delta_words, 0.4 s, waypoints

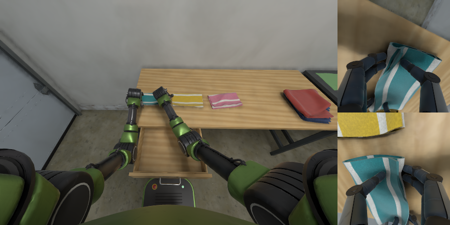R -49 713 610, 0 98 18, -5 18 -98, 36, tips 0 -26 145, 12 27 146, -12 26 146. L -227 713 605, 0 98 18, -24 -17 95, 29, tips 0 23 144, 12 -24 146, -12 -24 145. Base. Head 0 54. Camera 1534, 0 81 58, 100 0 0

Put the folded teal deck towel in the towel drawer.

R down 1 away 1 tipaway 1 close 25t500514497i500488498m500488498 L away 1 tipaway 0 close 8t500495500i500505500m500505500 B500500500 E499500
